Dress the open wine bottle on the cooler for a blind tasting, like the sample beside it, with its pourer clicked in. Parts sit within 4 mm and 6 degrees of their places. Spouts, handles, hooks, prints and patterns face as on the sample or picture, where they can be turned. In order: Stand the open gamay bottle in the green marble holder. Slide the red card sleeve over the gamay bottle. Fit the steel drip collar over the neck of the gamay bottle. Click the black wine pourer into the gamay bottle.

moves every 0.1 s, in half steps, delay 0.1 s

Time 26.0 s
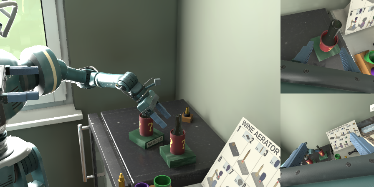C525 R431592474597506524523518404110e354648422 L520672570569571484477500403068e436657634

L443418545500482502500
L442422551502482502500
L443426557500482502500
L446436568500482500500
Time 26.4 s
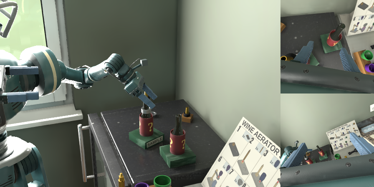C525 R431592474597506524523518404110e354648422 L508656581570571493490499401068e431658635

L447450580500482500500
L452470591500482502500
L460492601500480502500e434526497
L472516603500480502500
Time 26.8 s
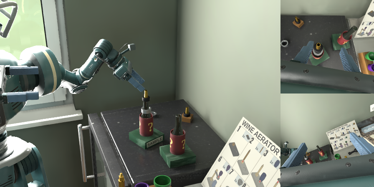C525 R431592474597506524523518404110e354648422 L498649599570572501503499400068e421663634

L482538600500482502500
L491556596500482502500
L499568589500482500500
L506574582500482500500
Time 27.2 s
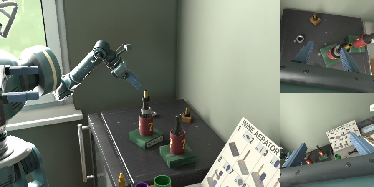C525 R431592474597506524523518404110e354648422 L496659619568572510516499401068e405670630

L509580575500482500500
L514582571502482502500
L517586568500482502500
L520588562500482500500
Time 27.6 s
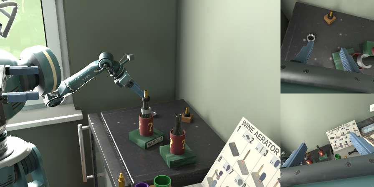C525 R431592474597506524523518404110e354648422 L498677634566573518528499404068e397675625

L520590558500482500500
L521588554500482500500
L522584550500482500500
L519572540500486500500
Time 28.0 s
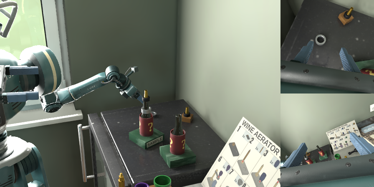C525 R431592474597506524523518404110e354648422 L503695646563573527540499408068e398680620

L516552527500490500500
L509530516500494500500
hold
hold
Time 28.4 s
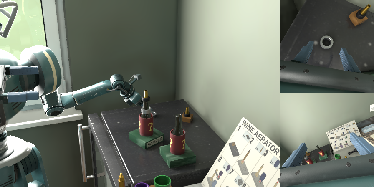C525 R431592474597506524523518404110e354648422 L505703650561574530545499410068e400681618

hold
hold
L511516504500500500494
L521532510500500500489
L526538513
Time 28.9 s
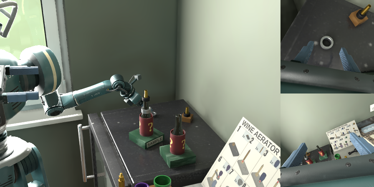C525 R431592474597506524523518404110e354648422 L506705651561574529545499411058e402682618

L528534513
L526532513
L520526512
L511516506
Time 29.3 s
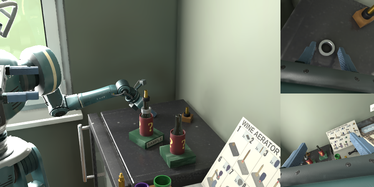C525 R431592474597506524523518404110e354648422 L512712653561574530545499410057e406682618

hold
L500500500
L500500500500500500473
hold
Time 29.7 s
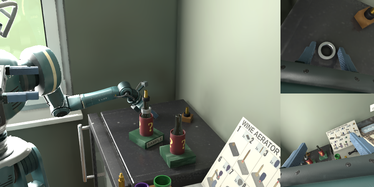C525 R431592474597506524523518404110e354648422 L513713654561573530545499410056e407682618

hold
hold
hold
hold
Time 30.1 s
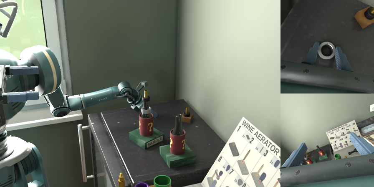C525 R431592474597506524523518404110e354648422 L513713654561574530545499410040e407682618

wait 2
L504484499
L509466495500504500500
L527446482500508500500
L544438469500514500500
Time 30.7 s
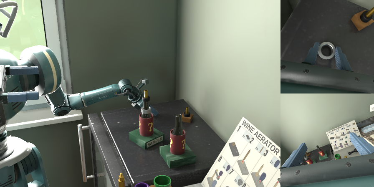C525 R431592474597506524523518404110e354648422 L515707652562574528542499409040e409681620

L559434455500516500500
L564434446500518500500
L566434438500518500500
L562434436500518500500
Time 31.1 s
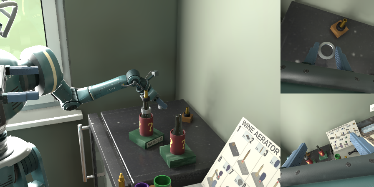C525 R431592474597506524523518404110e354648422 L528693642565574520531499405040e421676624

L557434431500518498500
L551434428500518498500
L544436422500520500500
L538436419500520500500
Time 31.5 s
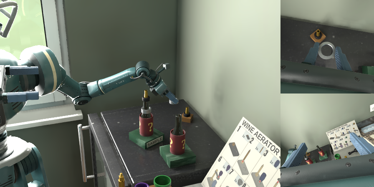C525 R431592474597506524523518404110e354648422 L539680627567573512518500402040e433670625

L533436416500518500500
L527438413500518500500
L520440408500518500500
L515444405500518500500
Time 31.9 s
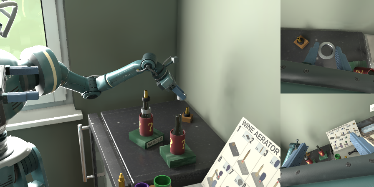C525 R431592474597506524523518404110e354648422 L544667609568573503505500400040e444663625

L505450401500518500500
L497458400500520500500
L488470396498520500500
L478480395498518500500
